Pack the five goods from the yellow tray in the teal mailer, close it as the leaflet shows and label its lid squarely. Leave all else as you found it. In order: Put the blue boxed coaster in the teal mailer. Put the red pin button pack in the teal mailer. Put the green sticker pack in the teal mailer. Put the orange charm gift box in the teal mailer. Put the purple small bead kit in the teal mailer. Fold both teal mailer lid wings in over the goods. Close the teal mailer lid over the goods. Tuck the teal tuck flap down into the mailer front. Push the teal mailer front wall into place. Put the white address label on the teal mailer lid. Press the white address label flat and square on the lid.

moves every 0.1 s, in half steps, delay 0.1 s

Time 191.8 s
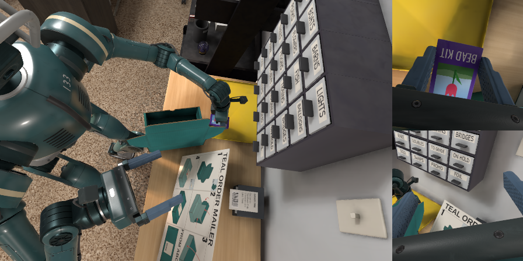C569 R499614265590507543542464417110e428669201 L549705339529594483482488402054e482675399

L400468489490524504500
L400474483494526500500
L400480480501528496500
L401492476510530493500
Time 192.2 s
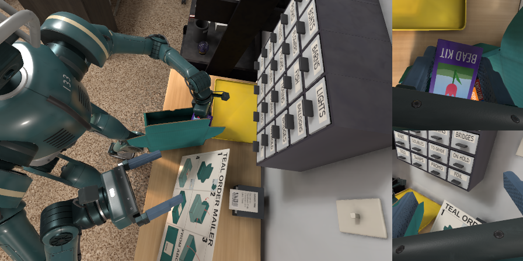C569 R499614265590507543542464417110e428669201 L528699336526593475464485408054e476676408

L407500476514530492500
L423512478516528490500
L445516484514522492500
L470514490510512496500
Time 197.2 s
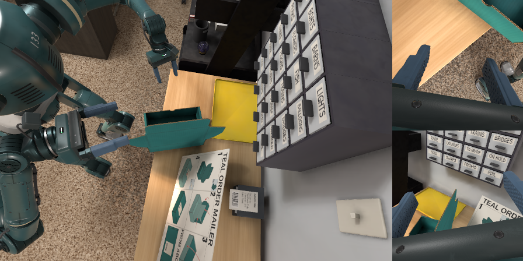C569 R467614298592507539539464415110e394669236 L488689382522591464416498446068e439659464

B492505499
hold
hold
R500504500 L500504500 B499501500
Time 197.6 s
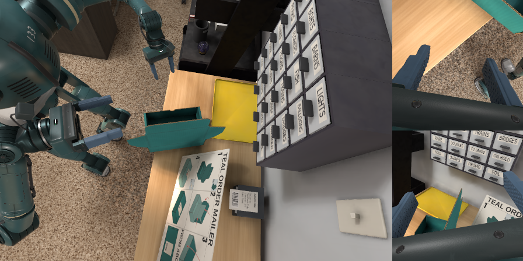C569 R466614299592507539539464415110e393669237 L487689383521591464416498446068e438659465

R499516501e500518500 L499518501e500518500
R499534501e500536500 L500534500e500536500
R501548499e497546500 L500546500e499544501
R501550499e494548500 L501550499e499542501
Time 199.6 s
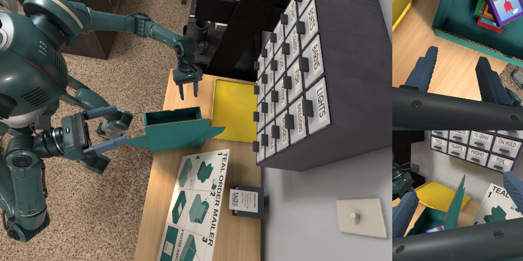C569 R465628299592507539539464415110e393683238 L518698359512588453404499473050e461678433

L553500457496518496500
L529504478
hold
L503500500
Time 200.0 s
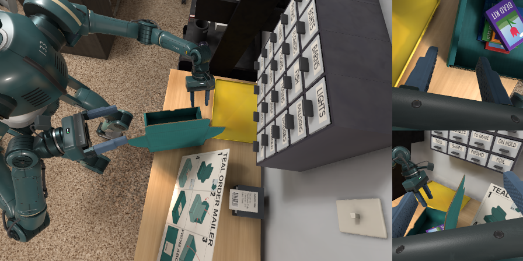C569 R465628299592507539539464415110e393683238 L525698353509587451402500481050e465676424

hold
L501504496
L506516477
L509530455
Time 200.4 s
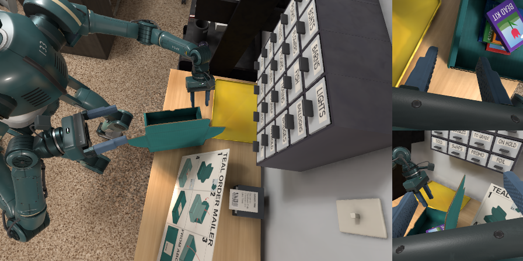C569 R465628300592507539539464415110e393683238 L526699351510587451402500480050e465676423

L512542432
L514550425
L511552445
L505548470
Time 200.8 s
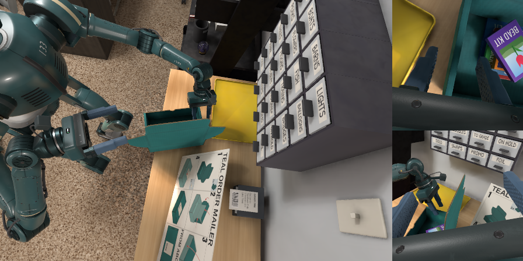C569 R465628299592507539539464415110e393683238 L529709338509587451402500481050e467678411

L502530490
hold
L500500500
hold
L500500500500500500460
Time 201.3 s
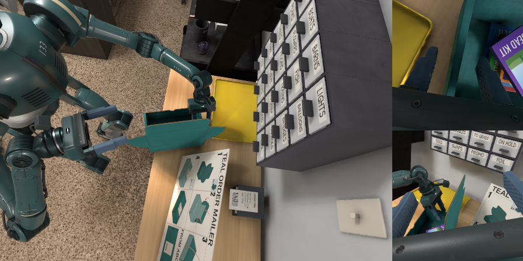C569 R465628299592507539539464415110e393683238 L529713337510587451402500480050e466679410

L500500500500500500460
L500500500500500500460
L500500500500500500462
hold
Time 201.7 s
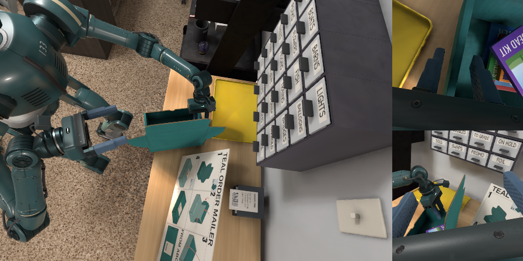C569 R465628299592507539539464415110e393683238 L529713337510587451402500480025e466679410

hold
hold
hold
hold
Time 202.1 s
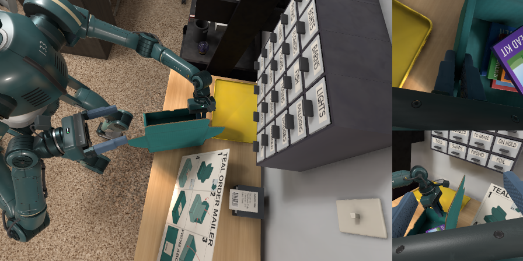C569 R465628299592507539539464415110e393683238 L529713337510587451402500480009e466679410

hold
L493498521500486500500
L485496542500472500500
L479496553499464499500e475530566
L475496552500462500500
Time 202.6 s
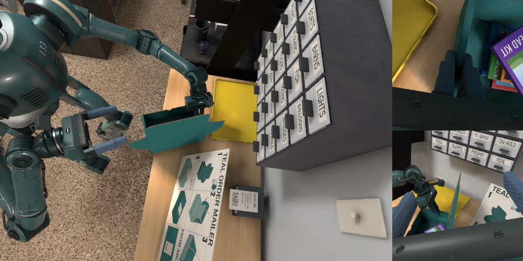C569 R465628300592507539539464415110e393683238 L526712344518586453407500464009e463683420

L472498549500462500500
R500500500 L472498543500464500500
L471498539500464500500
L473498532501462501500
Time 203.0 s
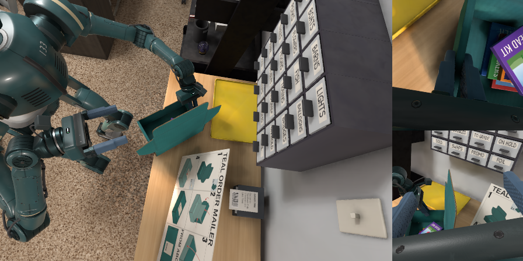C569 R465628299592507539539464415110e393683238 L520712353531586460420501440009e458686431

L471498525499462501500
L470498518499462501500
L470500512500464500500
L469500508501464501500
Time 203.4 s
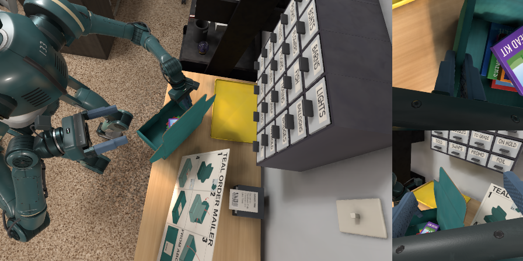C569 R465628299592507539539464415110e393683238 L514712357541586470440501420009e454689435

L469502502500464500500
L472504497500466500500
L483504497500480500500
hold
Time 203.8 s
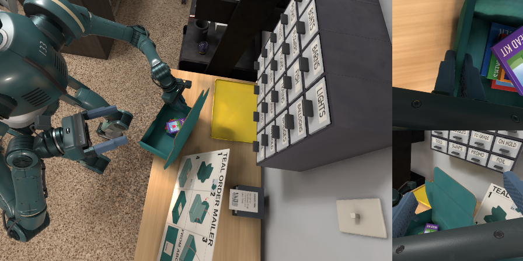C569 R465628299592507539539464415110e393683238 L509712357546586479459500409009e453691432

hold
hold
L500500500500500500525
hold
hold
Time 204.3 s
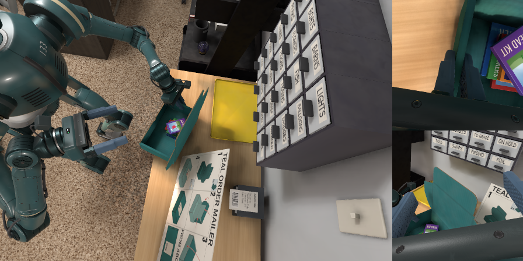C569 R465628299592507539539464415110e393683238 L509713358546586479459500409016e453691432

hold
hold
hold
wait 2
R507512496497496506460 L499478496496510490511
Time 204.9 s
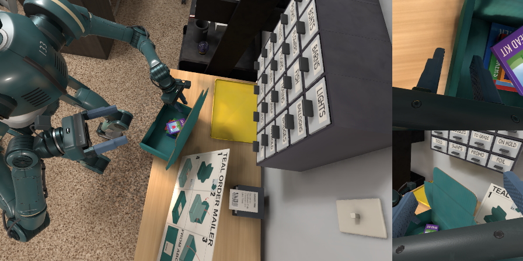C569 R465628299592507539539464415110e393683238 L509713358546586479459500409034e453691432

R513526490494492511460 L497454489492520480500
R516534488491490514460 L495440483489526474500
R519538488490488515460 L495436480491532470500
R521540485490488518460 L495434480492536466500
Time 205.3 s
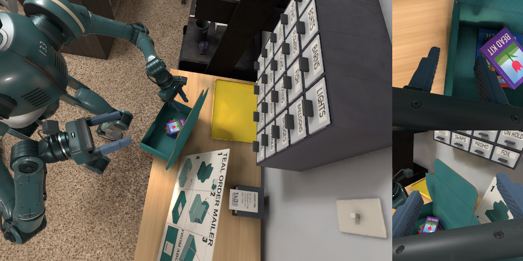C569 R468634297589516544546464419085e390682236 L508703355554578467446502416045e452689438

R521542485488486520464 L497430483494538462500
R521546482486484522500 L504432490498540460500
R523548481485484525500 L511434497503542463500
R523548478485484525500 L520436503512542466500
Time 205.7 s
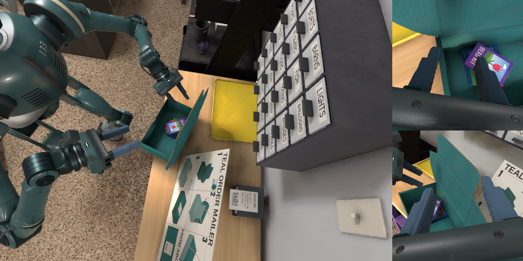C569 R472643294580533550560465428049e390679234 L508689352561561449427519434045e451684446

R523548478484484527500 L527440510520542472500
R523550475484486527500 L532448516527544482500
R523550475484486527500 L539456520533544491500
R523548472484486527500 L541464522537542501500
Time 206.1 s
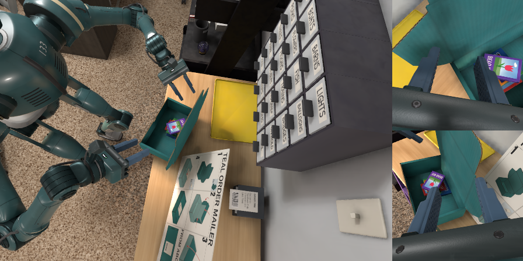C569 R477653288566553554573471439044e394675234 L514677355554560441416540464045e455673449

R523548469484488529500 L541470522539540509500
R523548469484490529500 L538478519539538515500
R522548471485490528500 L535482516538536519500
R520546472487492527500 L534488512539534523500
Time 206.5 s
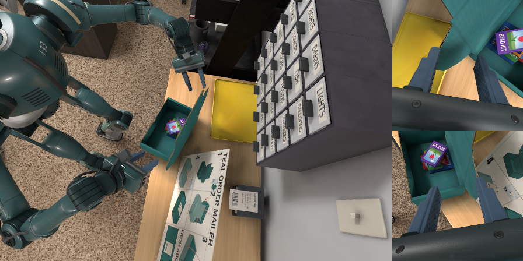C569 R482663282548571552584481448044e401670236 L522671359532579447408539501045e465662438

R519546473485494525500 L532490510536534526500
R519542479487494524500 L527494507532532527500
R516538485490494521500 L521498507529528527500
R513534490491496520500 L513504504525524523500
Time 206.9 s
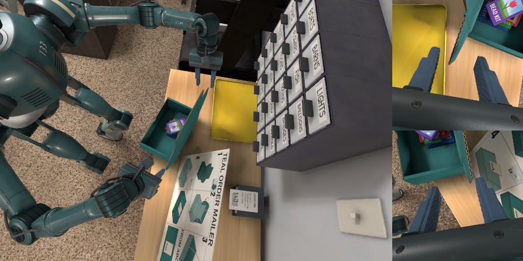C569 R486672277531582548589493454044e408666240 L528669361504593464406516531045e472649418

R509530494493498515500 L507508502519520520500
R504518499494498508500 L503508503513512513500
hold
R500500500500500500500
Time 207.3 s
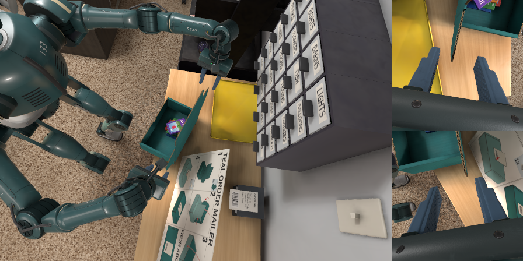C569 R488678276522587545590500456044e411664242 L529670361488596476410500544045e473643407

hold
hold
hold
hold
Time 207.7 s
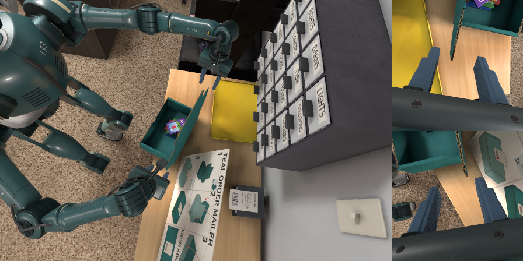C569 R488678276522587545590500456044e410664242 L529670361488596476410500544045e473643407

Re492478486
Re486462477
Re486456477
Re486456480
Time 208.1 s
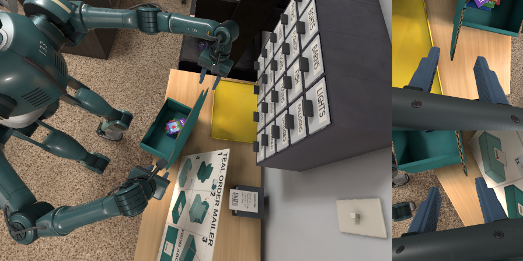C569 R488678276522587545590500456044e408658239 L529670361488596476410500544045e473643407

R500500500e486458483
R500500500500500500500e490458487
Re490454490 Le500498500
Re490454490 Le501498499
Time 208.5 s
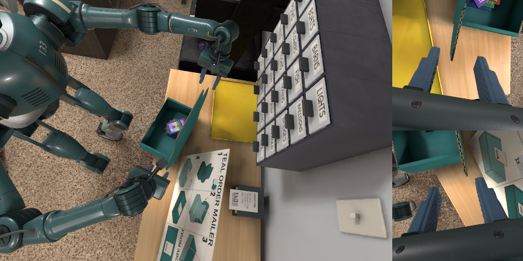C569 R488678276522587545590500456044e406649236 L529670361488596476410500544045e473643407

R499500499e490454493 Le500500500
Re493466496
hold
hold
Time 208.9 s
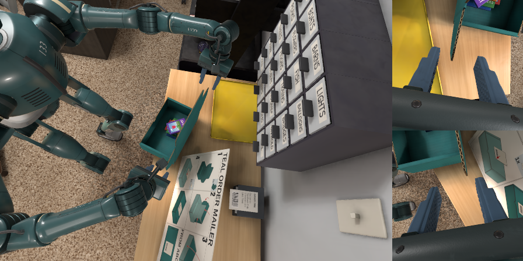C569 R488677276522586545590500456044e405642235 L529670361488596476410500544045e473643408

hold
hold
R508516503499498501500 L502514493499498499500
R518534505 L502532487
R524550510 L502546487500498500500
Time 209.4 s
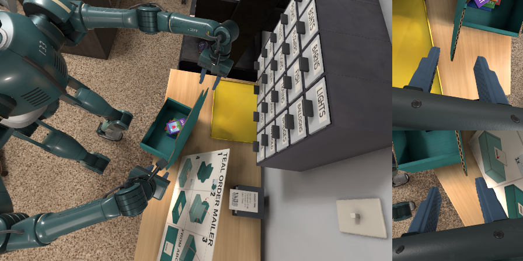C569 R489680276521587545590500457044e406643236 L529672360489596475410501543045e473645408

R524552513 L499548490500496500500
R520544514 L496542490
R514534514 L496534493
R506518509 L499518496
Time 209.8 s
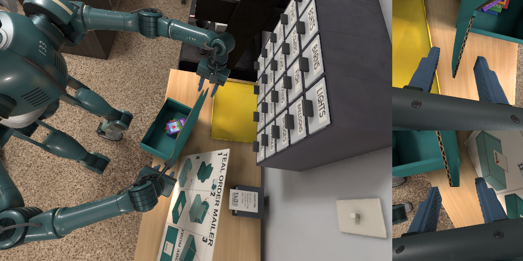C569 R493690279521587545590500457044e410647239 L529681358490596475409501541045e473650409

R501508504500498500500 L500506500
hold
R500500500
R500500500500500500460 L500500500501500501460
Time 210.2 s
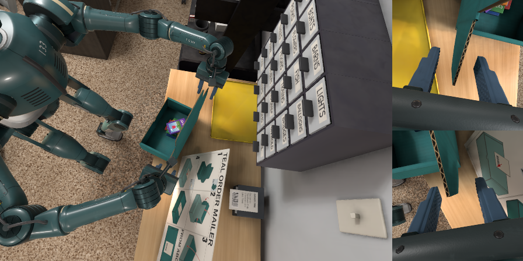C569 R494691280521587545591500458044e410648239 L529683358490596475409501541045e473651409

R500500503501500499460 L501498501501502501460
R498500507501500499460 L503498503501502501460
R500500506501500499466 L503500503500502500467
R500500503
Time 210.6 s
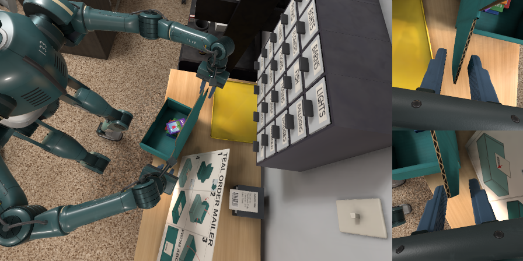C569 R494691281521586546591500458020e410648239 L529683358488596476409500542020e473650408

hold
hold
hold
hold
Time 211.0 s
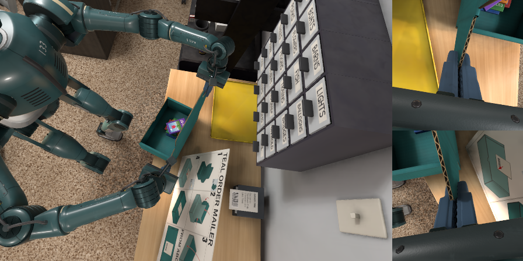C569 R494691281522586546591500458002e410648239 L529683358489596476410500543002e473650408

R493500504497514500500 L491500503500484503500
R486500508497530500500 L486500505500470503500e497526528
R481500512497536500500 L482500504499464501500e497530534
R481500512499536501500 L483500503500462503500e494520534
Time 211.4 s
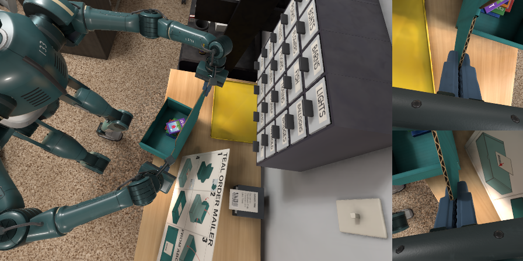C569 R492691282528586542584500445002e406648236 L528683359492596474404500529002e473654414

R484500512499538501500 L482502501500462503500e495516530
R486500514497538500500 L482502501500462503500
R487500515497538500500 L482502498499462501500
R488502517497538500500 L483502497501462501500
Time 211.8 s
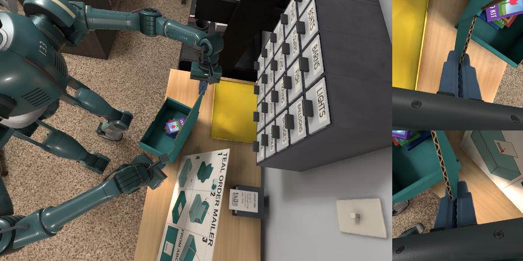C569 R488691285538586533566500425002e402645233 L524683359500596473400500502002e471658420

R490500518499538501500 L482502495500462503500
R491500520499538501500 L482502495500464503500
R491500520499538501500 L483502494500464503500
R494500520499538501500e520482514 L485502493501464501500
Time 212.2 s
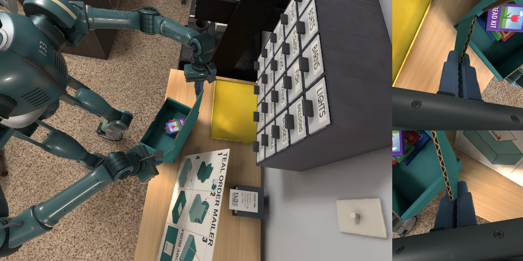C569 R486691288546586522542500409002e402643233 L521683359507596474403500474002e470660424

R495500521497538500500e522480517 L483502491501462501500
R495500521497536500500 L483502491500462500500
R497498523497536500500 L485502490499464501500
R500498523499536501500 L486500488500464503500
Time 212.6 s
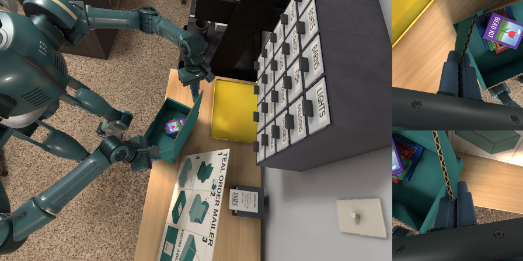C569 R485691292550586508516500401002e406640236 L518683358514596476414500448002e469661426

R502500523499536501500 L486500488501464501500
R502500523499536501500 L486502486501464501500
R502498523497536500500 L486502486500464500500
R502498523497536500500 L486502486500464500500
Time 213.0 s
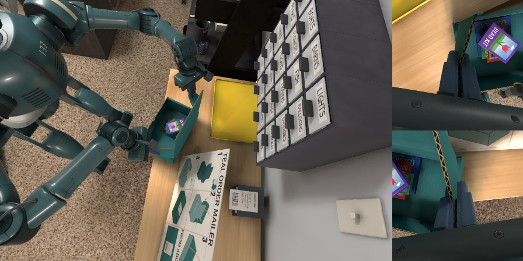C569 R485691297549587494488501401002e413638243 L515683356520596481432500427002e470662424

R504500524497536497500 L486502486497464497500
R502504523496534490500e533492540 L485506487496466493500
R500510523492528483500 L480510491492472486500
R495514521489522477500 L475514497488478479500
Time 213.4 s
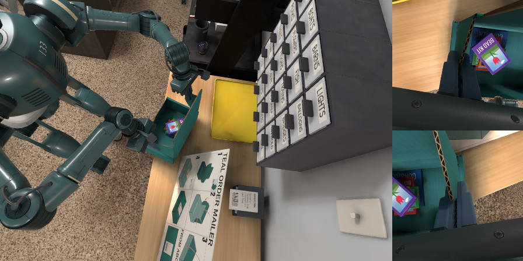C569 R485692301550584480462500408002e420638250 L512683353528595485454500411002e469664424

R488518520488514470500 L473520501485486473500
R487522515485506467500 L473524504483494469500
R487524513484502466500 L473526507482498467500
R487526513484498466500 L474528508485502467500
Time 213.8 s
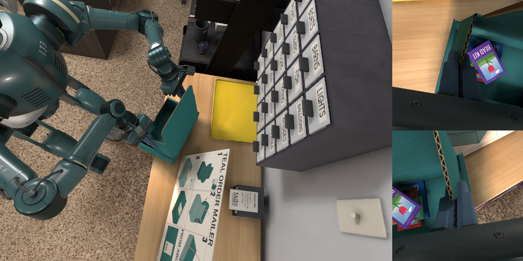C569 R482697304564569467452502412002e424641255 L507687354549584479463498407002e463671435

R489526511485498467500e519522531 L479530507485502467500
R491524511485498470500e521514533 L480528505486502472500
R494514508490496481500e514506526 L487518501493504482500
Re505498511
